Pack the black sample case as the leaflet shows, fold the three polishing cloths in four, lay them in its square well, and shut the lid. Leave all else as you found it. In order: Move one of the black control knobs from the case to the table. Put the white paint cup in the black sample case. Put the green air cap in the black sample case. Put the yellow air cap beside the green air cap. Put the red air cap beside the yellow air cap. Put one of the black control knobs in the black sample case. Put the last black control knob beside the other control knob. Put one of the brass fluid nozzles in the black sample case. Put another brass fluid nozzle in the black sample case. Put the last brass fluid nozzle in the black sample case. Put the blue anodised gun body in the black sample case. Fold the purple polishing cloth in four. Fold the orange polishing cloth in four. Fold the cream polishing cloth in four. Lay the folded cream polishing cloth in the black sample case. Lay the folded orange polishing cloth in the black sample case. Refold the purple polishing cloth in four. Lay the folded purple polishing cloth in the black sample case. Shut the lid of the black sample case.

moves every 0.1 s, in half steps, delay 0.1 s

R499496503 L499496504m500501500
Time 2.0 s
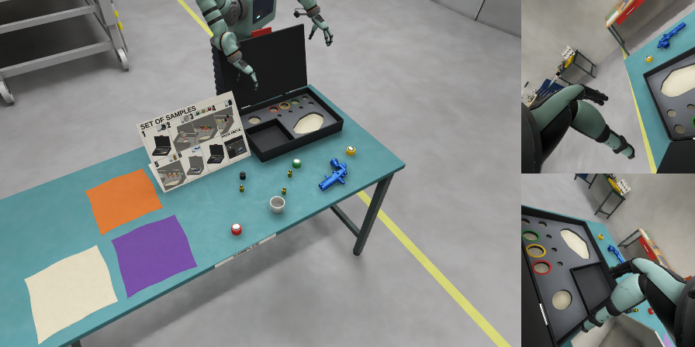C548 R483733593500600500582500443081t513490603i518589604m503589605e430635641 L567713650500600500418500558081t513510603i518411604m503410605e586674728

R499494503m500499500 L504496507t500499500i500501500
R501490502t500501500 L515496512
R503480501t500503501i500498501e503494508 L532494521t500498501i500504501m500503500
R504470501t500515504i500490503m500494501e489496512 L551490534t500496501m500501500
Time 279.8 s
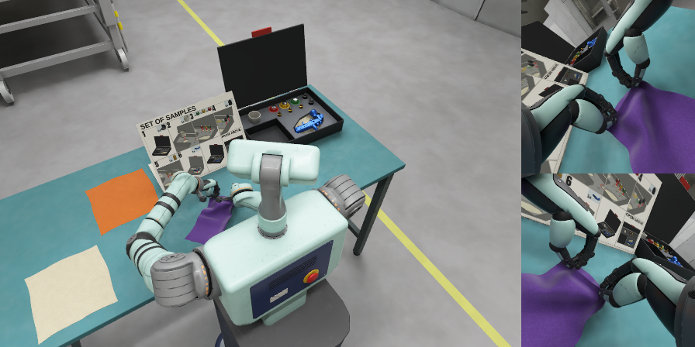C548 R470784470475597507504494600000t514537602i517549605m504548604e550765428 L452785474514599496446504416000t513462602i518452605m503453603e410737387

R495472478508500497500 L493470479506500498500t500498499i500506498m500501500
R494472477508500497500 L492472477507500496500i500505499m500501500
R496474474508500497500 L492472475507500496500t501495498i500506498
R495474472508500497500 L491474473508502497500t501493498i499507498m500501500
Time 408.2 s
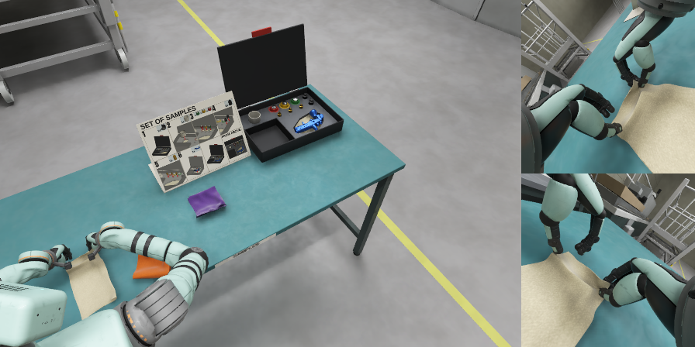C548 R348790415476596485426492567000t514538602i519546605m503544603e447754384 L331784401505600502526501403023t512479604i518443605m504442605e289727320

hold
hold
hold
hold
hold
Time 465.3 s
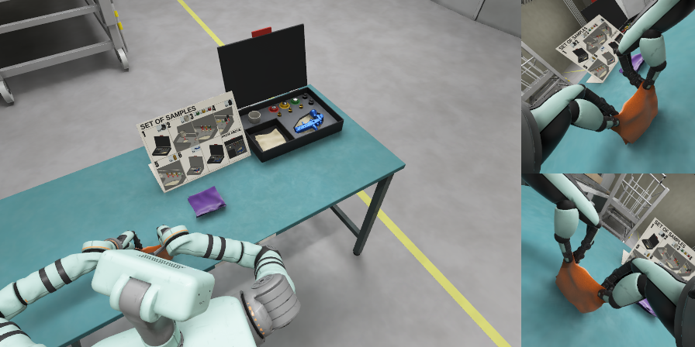C548 R417763407479598500458491590000t514535602i516547604m504546604e504754387 L397762403519598509499509400001t513467605i519457606m504451604e331719327

R510448511500492500500 L511448507500492500500
R510448511500492500500 L510448505500492500500
R509448510500492500500 L512448504501492502500i497515493
R509448510500492500500 L512448504501492502500
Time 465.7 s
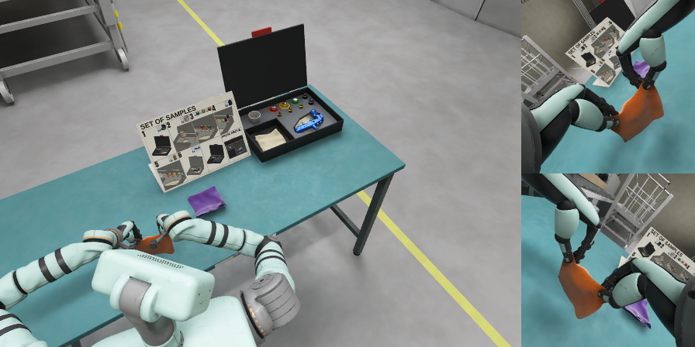C548 R419752410479598499452491587000t514535602i516547604m504546604e504748393 L399751405519598510505509401001t513467605i519457606m504451604e333713332

R508454510500492500500 L509454503500492500500
R507462508500494500500 L509462501500494500500
R506470504500496500500 L507470502500496500500
R505480503 L504480501
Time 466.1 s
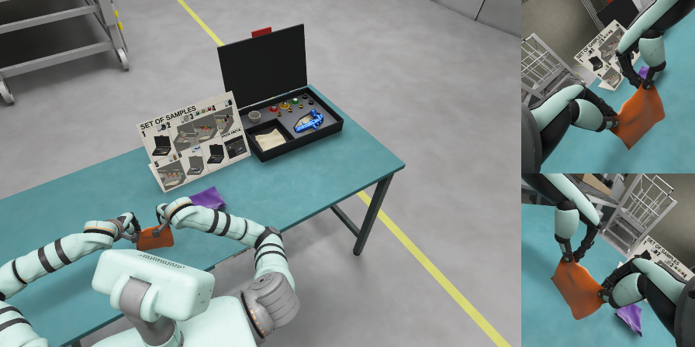C548 R420742413479598497447491584000t514535602i516547604m504546604e504742397 L401742406518598511511509401001t511467605i516456606m504451604e334707336

R502488499500498500500 L502488499
hold
hold
L501498497
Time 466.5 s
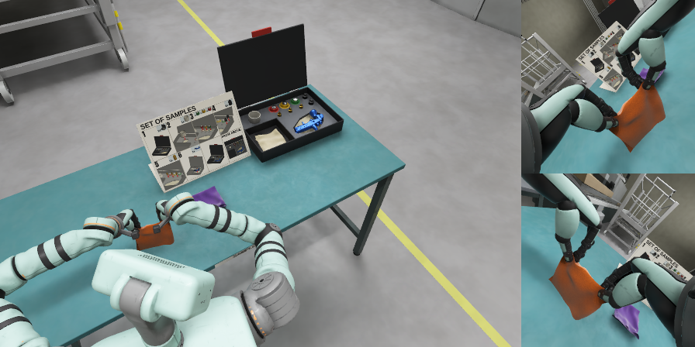C548 R421739413479598497446491583000t514535602i516547604m504546604e504740398 L402739407518598511512509401001t511467605i516456606m504451604e335705336

hold
hold
hold
hold
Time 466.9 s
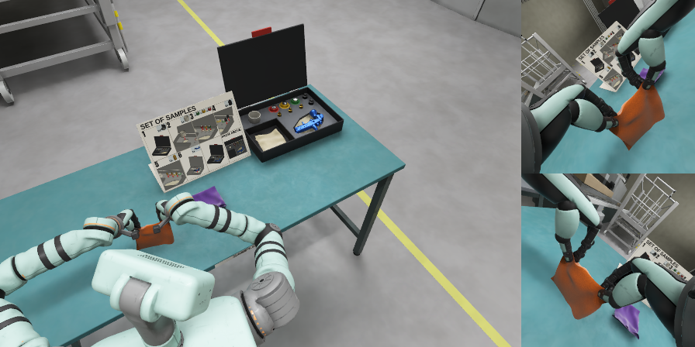C548 R421739413479598497446491583000t514535602i516547604m504546604e504741398 L401739407518598511512509401001t511467605i516456606m504451604e335705336

hold
hold
hold
hold
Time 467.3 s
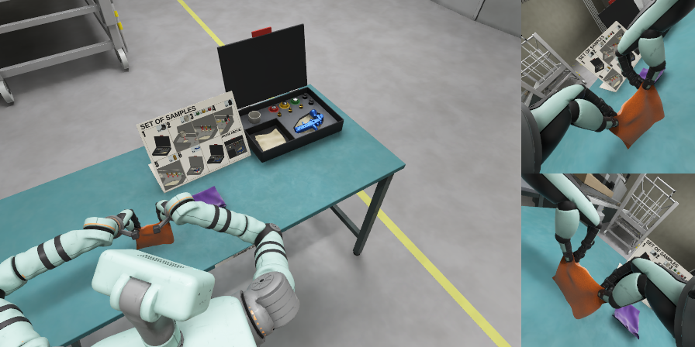C548 R421739413479598497446491583000t514535602i516547604m504546604e504741398 L402739406518598511512509401001t511467605i516456606m504451604e335705336

B501497500
B502492501
R504498501 B503486502
B505480503
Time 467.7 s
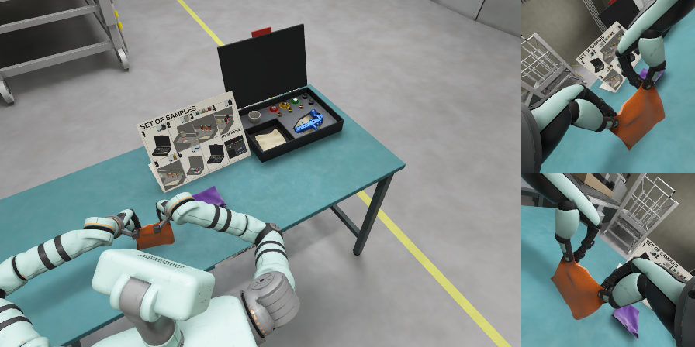C548 R421739414480598497446491583000t514535602i516547604m504546604e505741399 L402739407518598511512509401001t511467605i516456606m504451604e336705337

B507474504
B508469505
B509464505
B511458506
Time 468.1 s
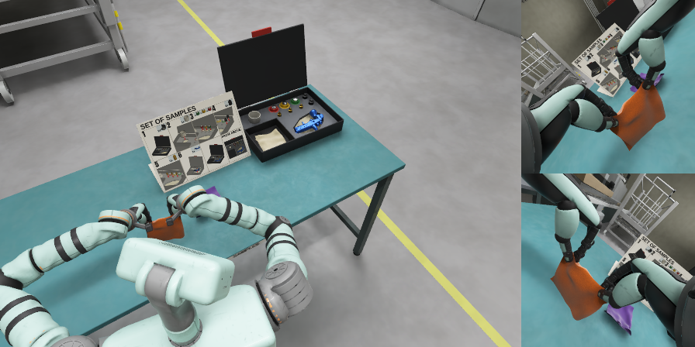C548 R428739419480598497445491583000t514535602i516547604m504546604e514741406 L409739412518598511513509401001t511467605i516456606m504451604e345705343

B512454507
B513450507
B514446508
B515442509
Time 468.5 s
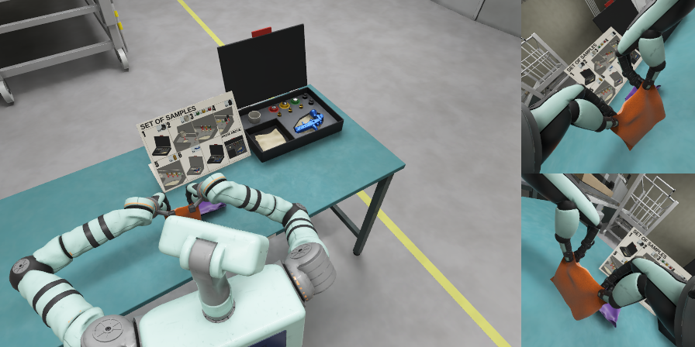C548 R444739432480598496443491582000t514535602i516547604m504546604e528741420 L425739425518598512515509402001t511467605i516456606m504451604e361705353

B516439509
B516436509
B517435509
B518433509
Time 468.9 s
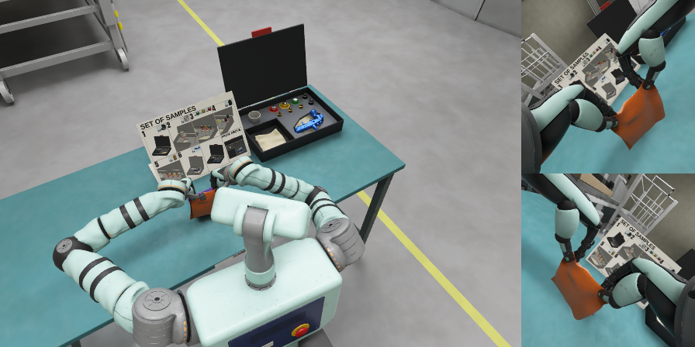C548 R460740446480598496441491580000t514535602i516547604m504546604e548741438 L442739438517598512518509402001t511467605i516456606m504451604e382705366

B518431510
B518431510
B518431510
B518431510
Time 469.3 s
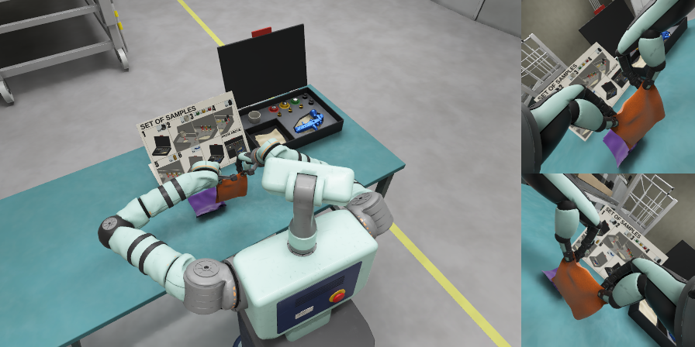C548 R484740468480598495438491578000t514535602i516547604m504546604e569741460 L466739459517598512521509403001t511467605i516456606m504451604e405705383

B517432510
B517434510
B517435509
B516438509
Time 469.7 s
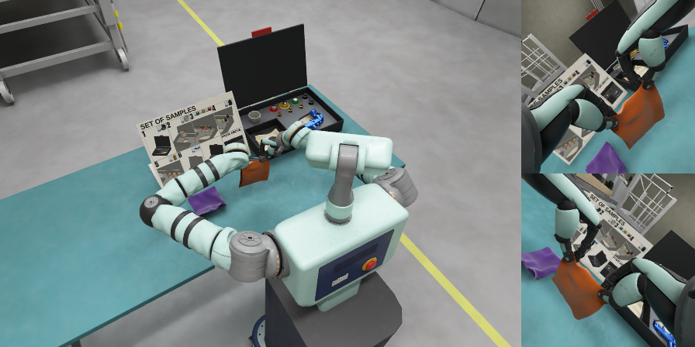C548 R504740487480598494436491576000t514535602i516547604m504546604e589741482 L486739478516598513524509403001t511467605i516456606m504451604e428705400

B515441509
B515443508
B514447507
B513452507
